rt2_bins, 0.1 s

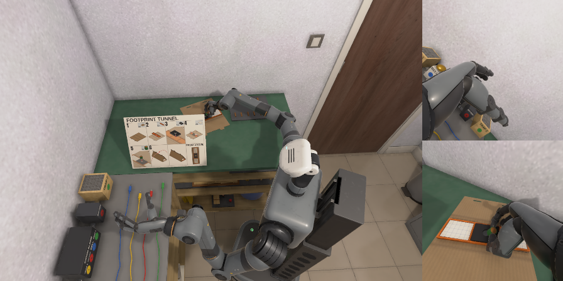R 647 -499 880, 34 30 -89, 61 -80 -3, 5, tips 17 30 107, 25 59 109, 6 45 64, -13 42 57. L 559 305 1224, 90 -44 5, -43 -90 -5, 96, tips 17 13 122, 29 -106 123, 6 -107 125, -18 -107 121. Base. Camera 161 502 2026, 26 -56 -79, -92 -40 -2

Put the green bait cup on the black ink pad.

0 130 129 128 128 128 128 255 128 128 128 128 128 128 128 128 128 128 128 128 128 128 128 128 128 128 0 128 128 128 128 128 128 128 128 128 128 128 128 128 128 128
